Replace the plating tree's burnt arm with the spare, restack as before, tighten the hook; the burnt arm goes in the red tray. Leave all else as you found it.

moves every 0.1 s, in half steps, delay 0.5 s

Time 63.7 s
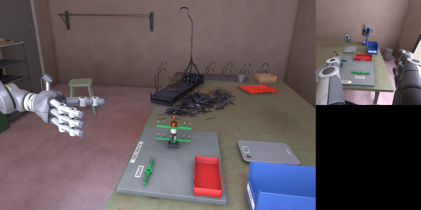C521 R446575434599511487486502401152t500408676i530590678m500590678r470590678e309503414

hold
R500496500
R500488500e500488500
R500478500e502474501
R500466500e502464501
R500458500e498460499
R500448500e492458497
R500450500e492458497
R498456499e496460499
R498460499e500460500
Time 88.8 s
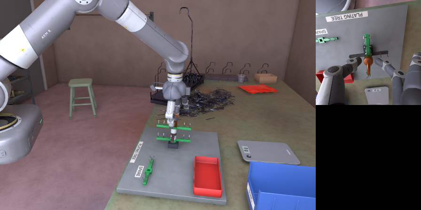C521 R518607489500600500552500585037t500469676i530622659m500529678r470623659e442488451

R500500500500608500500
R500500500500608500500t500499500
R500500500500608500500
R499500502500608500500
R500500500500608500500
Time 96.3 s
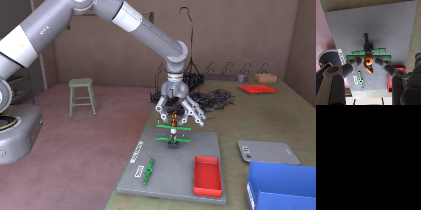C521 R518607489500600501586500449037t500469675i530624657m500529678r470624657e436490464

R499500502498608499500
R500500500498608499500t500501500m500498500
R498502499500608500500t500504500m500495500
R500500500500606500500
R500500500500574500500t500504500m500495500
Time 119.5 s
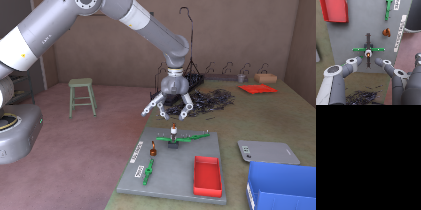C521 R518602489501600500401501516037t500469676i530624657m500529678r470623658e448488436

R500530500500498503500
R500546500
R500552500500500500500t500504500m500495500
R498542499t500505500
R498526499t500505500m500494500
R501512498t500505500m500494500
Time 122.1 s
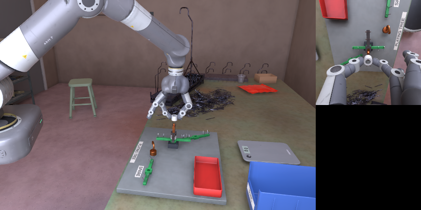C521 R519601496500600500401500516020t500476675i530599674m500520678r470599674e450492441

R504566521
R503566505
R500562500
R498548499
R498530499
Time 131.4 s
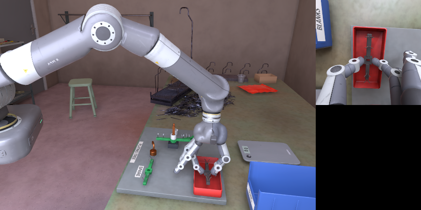C521 R545629433497599483401500516022t500475676i530606672m500521678r470594676e465510421

R500466500r500513491
R494454501503500500500i500510492r500510492
R486452502506500499500r500509493
R472458503511500499500i500505496
R458470505518500499500i500504496
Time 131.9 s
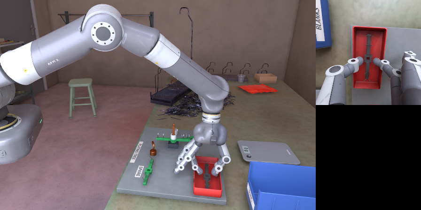C521 R545629433497599483401500516028t500473676i530609669m500525678r470610668e465509421

R455484502520500498500r500501499
R462494503517500498500
R476498504511500499500
hold
hold
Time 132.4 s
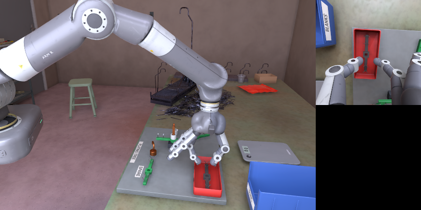C521 R540617434499599490401500516029t500473676i530622659m500525678r470624658e458498415

hold
hold
hold
Rt500497502m500503501
Rt500482506m500519505
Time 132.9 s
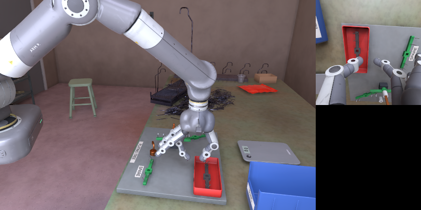C521 R533616435501600500401501516029t500473676i530624657m500525678r470624657e454493410

Rt500458506m500541505
Rt500442499m500550500
Rt500451495m500546495
Rt500468493
Rt500486495
hold
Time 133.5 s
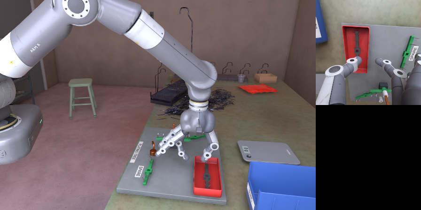C521 R533616435500600500401500516064t500457681i530624657m500544683r470624657e454493410

Rt500498499m500502499
R497500500t500507500m500493500
R489502501t500512500m500489500
R480504502m500489500
R472506503t500509499m500490499
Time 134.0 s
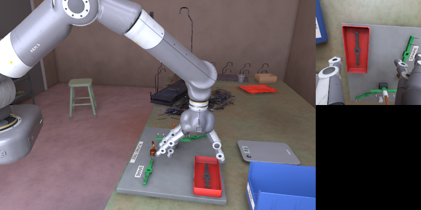C521 R533616435500600500401500516152t500409676i530624657m500589679r470624657e454493410

R462508506t500507499m500490499
R454510507t500507499m500489499
R447512509t500506500m500488500
R441512510t500507500m500487500
R439512510t500508500m500487500
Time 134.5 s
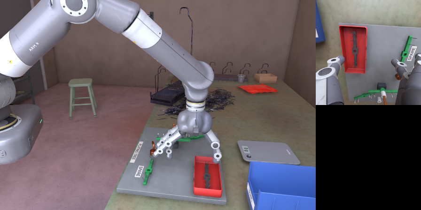C521 R529617435500600500401500516132t500421676i530624657m500576679r470624657e452491410

R440512509t500509500m500488500
R440514509t500509500m500488498
R439516510t500509500m500488493
R443514511t500509500m500488488
R447514509t500510500m500487485
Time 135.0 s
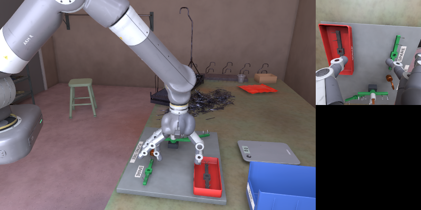C521 R515620438501600500401501516104t500430676i530624657m500557678r470624657e446485410

R457512507t500510500m500489489
R465512506t500510498m500490494
R473510505t500511491m500498498
R482506504t500512487m500496500
R489504501t500512484
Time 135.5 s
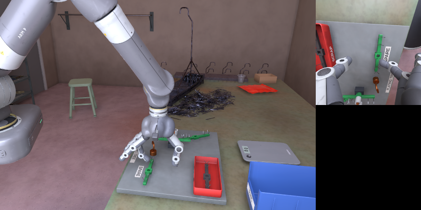C521 R498624440501600500401501516067t500444676i530624657m500535663r470624657e441480412

R493504499t500511489
R494504501t500509494
R497504500t500507499
Rt500495505i500499501m500497499r500499501
Rt500494503i500501500m500500499r500501500
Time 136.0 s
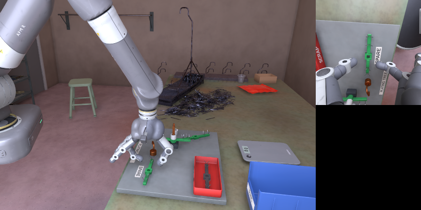C521 R492626441501600500401501516043t500461664i530624657m500528660r470624657e439478413

Rt500502499
Rm500501500
Rt500506498
hold
R500508500
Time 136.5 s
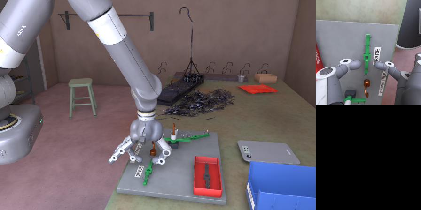C521 R492627441500600500401500516037t500465660i530625656m500526660r470625657e440479413

R502524501
R503536502
R503538502e525522517
R502534501e520520516
R500528500
